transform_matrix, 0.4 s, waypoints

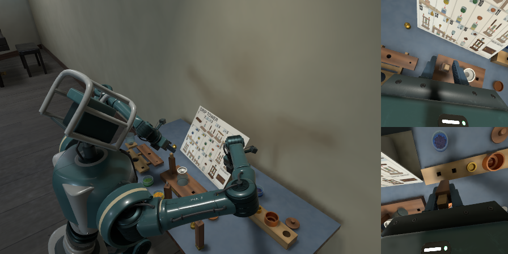R 544 -176 161, 18 -1 -98, 0 -100 1, 25. L 429 181 181, 61 5 -79, 9 -100 1, 39. Base. Camera -98 -717 924, 51 69 -51, 80 -60 -3
right matrix: 0.984 -0.002 0.177 0.544 0.000 -1.000 -0.012 -0.176 0.177 0.012 -0.984 0.161; gripper: 0.025
left matrix: 0.790 0.092 0.607 0.429 0.076 -0.996 0.051 0.181 0.609 0.006 -0.793 0.181; gripper: 0.039
base: 0.000 0.000 0.000

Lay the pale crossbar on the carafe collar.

right matrix: 0.985 -0.001 0.174 0.485 0.001 -1.000 -0.011 -0.094 0.174 0.011 -0.985 0.164; gripper: 0.000
left matrix: 0.762 0.531 0.370 0.392 0.481 -0.847 0.225 0.258 0.434 0.006 -0.901 0.177; gripper: 0.076
